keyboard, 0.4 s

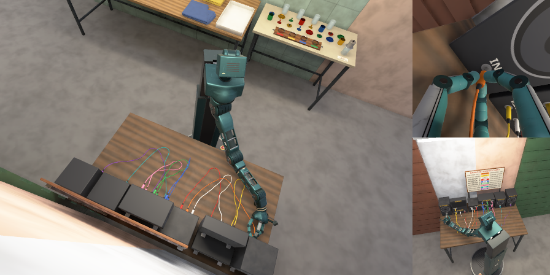R 419 1328 77, -36 29 -88, -86 -48 19, 8, tips 0 -12 151, 12 7 151, -10 6 151. Base. Camera 1374, 10 88 47, 99 -11 0

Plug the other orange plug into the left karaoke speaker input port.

> a2 r1 s7 z4 thumb 0 4 -4 index -5 -3 -5 middle 5 -3 -6
